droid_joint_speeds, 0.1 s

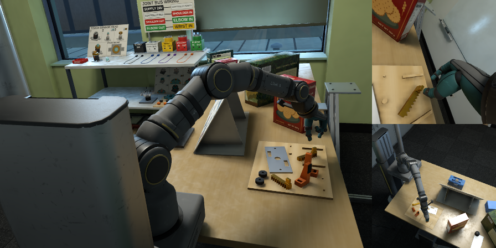R joints 28 57 -19 60 8 29 13, 553 -400 83, 0 0 -100, 61 -80 0, 16, tips 13 19 105, 13 59 105, 5 37 62. Torso joints 470. Base. Camera -437 -282 586, 86 30 -41, 29 -95 -9

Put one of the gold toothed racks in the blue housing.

[0.01, 0.02, 0.02, 0.03, 0.01, -0.07, 0.00, 0.80, 0.000, 0.000, 0.000, 0.000, 0.000, 0.000, 0.000, 0.000, 0.000, 0.000, 0.000, 0.000, 0.00]
